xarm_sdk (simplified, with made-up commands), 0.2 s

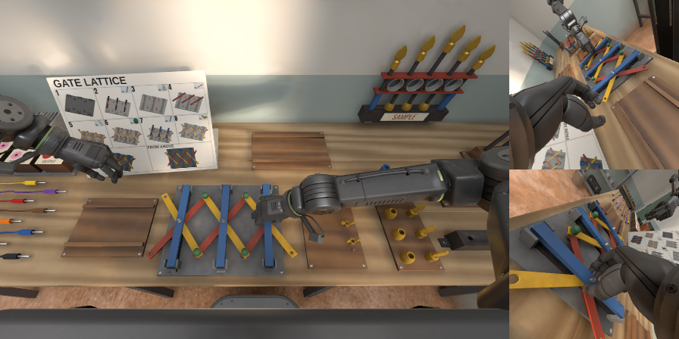R 347 -34 39, 18 1 -98, -2 100 0, 16, tips 13 25 104, 20 53 105, 5 53 105, -9 36 47, -18 35 43. L 414 362 150, 0 0 -100, 0 100 0, 20, tips 13 -23 104, 20 -56 105, 6 -56 105, -8 -34 56, -18 -33 50. Base. Head 0 55. Camera 125 1 597, 57 0 -82, 0 -100 0
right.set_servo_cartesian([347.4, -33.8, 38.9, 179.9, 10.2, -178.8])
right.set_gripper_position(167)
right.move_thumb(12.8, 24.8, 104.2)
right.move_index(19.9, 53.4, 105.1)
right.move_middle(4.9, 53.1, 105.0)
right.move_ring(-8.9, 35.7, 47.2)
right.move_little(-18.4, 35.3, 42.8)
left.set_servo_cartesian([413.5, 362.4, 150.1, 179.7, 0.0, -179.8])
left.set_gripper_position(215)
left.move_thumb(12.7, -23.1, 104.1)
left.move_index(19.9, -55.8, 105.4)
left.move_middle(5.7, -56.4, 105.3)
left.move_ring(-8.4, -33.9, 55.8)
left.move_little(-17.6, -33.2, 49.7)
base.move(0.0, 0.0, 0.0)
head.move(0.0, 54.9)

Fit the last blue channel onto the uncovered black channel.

right.set_servo_cartesian([347.4, -34.0, 35.7, 179.9, 10.2, -178.8])
right.set_gripper_position(174)
right.move_thumb(12.8, 24.0, 104.1)
right.move_index(19.9, 54.4, 105.1)
right.move_middle(4.9, 54.1, 105.0)
right.move_ring(-8.6, 35.5, 47.1)
right.move_little(-18.1, 35.3, 42.7)
left.set_servo_cartesian([413.5, 362.2, 150.2, 179.8, 0.0, -179.8])
left.move_middle(5.7, -56.5, 105.3)
left.move_little(-17.3, -33.2, 49.8)
base.move(0.0, 0.1, 0.0)
